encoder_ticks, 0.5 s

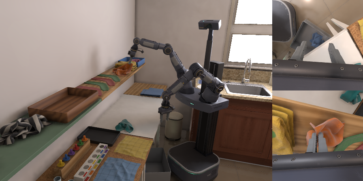R joints -12 36 -53 41 12 87 0, 580 -434 1276, 26 -14 -96, 47 88 0, 4. L joints -8 60 3 84 -32 45 -55, 533 95 872, 0 0 -100, 100 2 0, 55. Torso joints 593. Base. Camera 1532 1277 1670, -49 -81 -33, -86 51 1
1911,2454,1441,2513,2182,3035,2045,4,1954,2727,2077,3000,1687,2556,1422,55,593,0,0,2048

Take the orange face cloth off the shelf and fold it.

1722,2328,1401,2659,2076,3028,2048,0,1968,2635,2084,3140,1751,2395,1558,46,593,0,0,2048
